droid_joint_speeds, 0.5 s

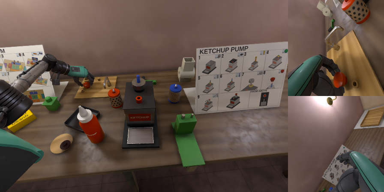R joints 81 72 -12 115 91 -90 109, 421 -265 584, 45 82 -37, 79 -55 -26, 96, tips 15 -12 123, 21 106 124, 4 106 125, -13 107 122, -28 104 102. L joints 57 57 -40 32 107 -64 -100, 553 594 38, 24 17 -96, -65 76 -3, 35, tips 15 -18 124, 24 -68 126, 6 -68 125, -10 -40 65, -21 -39 59. Torso joints 263. Base. Head 22 39. Camera 124 32 520, 65 29 -70, 37 -93 -4

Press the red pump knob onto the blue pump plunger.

[0.00, 0.00, 0.00, 0.00, 0.00, 0.00, 0.00, 0.00, 0.000, 0.000, 0.000, 0.000, 0.000, 0.000, 0.000, 0.000, 0.000, 0.000, 0.000, 0.000, 0.000, 0.000, 0.000, -0.26, 0.33, 0.05, 0.77, 0.04, 0.09, 0.45, 0.80, 0.003, -0.025, -0.015, -0.003, 0.021, -0.009, 0.001, 0.017, -0.009, 0.000, 0.000, -0.008, -0.001, -0.001, -0.007, 0.000, 0.000, 0.000, 0.000, 0.00, 0.00]
